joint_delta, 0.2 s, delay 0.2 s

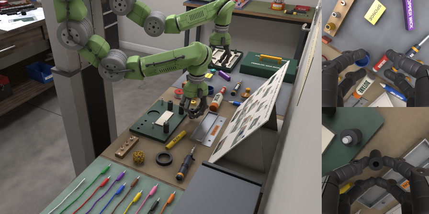R joints -26 -1 33 73 130 134 112, 462 -8 908, 0 0 -100, 71 71 0, 15, tips 18 -14 146, 18 17 146, -18 6 143, -18 -6 143. L joints 19 -25 72 67 118 150 -43, 432 317 995, 0 0 -100, 79 61 0, 30, tips 18 23 147, 18 -23 147, -18 -23 147, -18 23 146. Torso joints 814. Base. Camera 792 -871 1551, -40 73 -56, 87 49 1

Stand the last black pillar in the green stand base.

R579253711594411621040486t500504499i500495500m500506502r500494502 L499501499500500500501501t500500500m500501499r500500500 B500500500
